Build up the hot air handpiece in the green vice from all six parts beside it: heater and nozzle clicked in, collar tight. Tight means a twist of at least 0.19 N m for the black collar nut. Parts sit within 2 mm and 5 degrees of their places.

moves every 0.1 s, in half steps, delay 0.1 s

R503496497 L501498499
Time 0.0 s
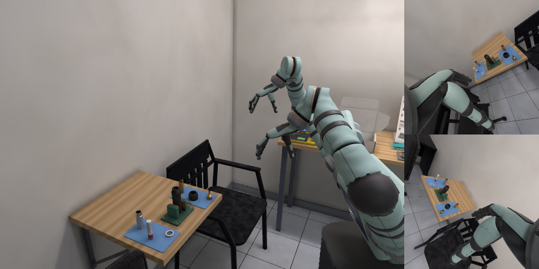C521 R563586528500600500401500511081t513490603i518589604m503590605e618593568 L556596443500600500599500488081t513510603i518411604m503410605e590585374

R504492499 L504494499
R507484499e507486499 L507484499e506486500
R509474498e516472499 L507474499e514472498
R511464498500500503500e517462501 L510464499500500503500e516462497
R509460498e516458499 L509460498e514456498
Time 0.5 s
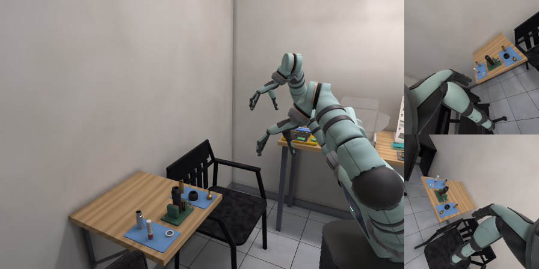C521 R564582527500600500401500511081t513490603i518589604m503590605e621589567 L557592443500600500599500489081t513510603i518411604m503410605e593582374

R504454499e516450497 L506454497e517452498
R501448499e515446492 L501450499e515450502
R501446499e513446491 L501446499501500501500e515448505
R501452499501500501500e512450495 L501452499e514452501
R503456497e511454498 L501458499e511454501
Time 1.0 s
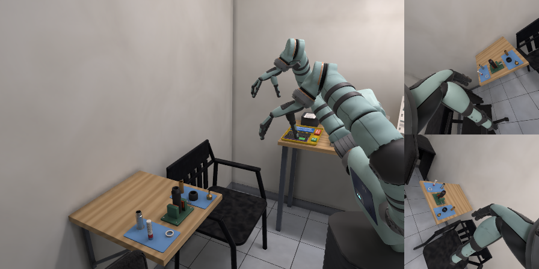C521 R565568527499600500401499511081t513490603i518589604m503590605e626575566 L558579443499600500599501488081t513510603i518411604m503410605e599567374

R503458497e510454496 L501458499e510456502
R501458499e510456496 L501458499e510458502
R501458499e509456495 L501458499e510458502
R501458499e507458496 L501460499e508458503
R503460500e507458496 L501460499e508458503
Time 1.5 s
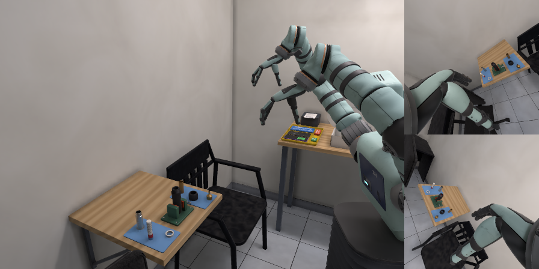C521 R565557527499600500401499511081t513490603i518589604m503590605e630561565 L558567443499600500599501488081t513510603i518411604m503410605e603554375

R501460499e509456495 L501458499e508458503
R501460499e506458495 L501460499e508460503
R501462499e506460495 L501462499e507462502
R501462499e506460495 L501462499e505462503
R501458499e505458493 L501460499e507460505
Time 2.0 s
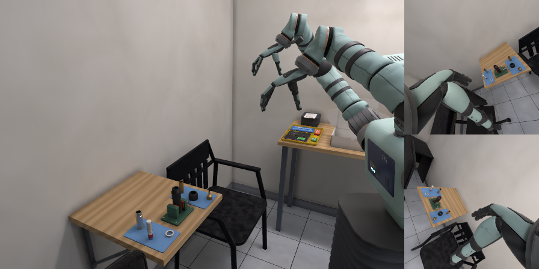C521 R565546527499600500401499511081t513490603i518589604m503590605e633549564 L558557443499600500599501488081t513510603i518411604m503410605e606542375

R501456499500500500500e503458492 L501456499500500500500e507460505
R501460499e503460495 L500460497e505462506
R500462500e503460495 L501462499e505462503
R501460499e503460495 L501462499e504462504
R500458497e503458492 L500458500e505460506
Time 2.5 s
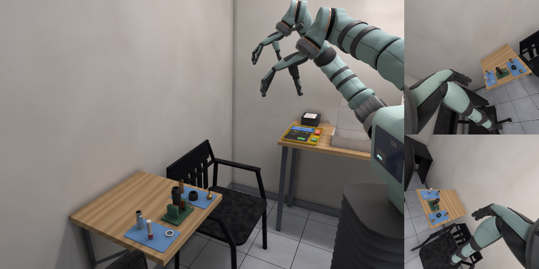C521 R565535528499600500401499511081t513490603i518589604m503590605e635537562 L557546443499600500599501488081t513510603i518411604m503410605e609530376

R499462499e502460493 L501460499e505462506
R501462499500500500500e503462495 L500462497e504464504
R501460499e502462493 L499460499e503464506
R500460500e500462494 L501462499501500499500e503464506
R500462500500500500500e500462494 L501464499e501464504
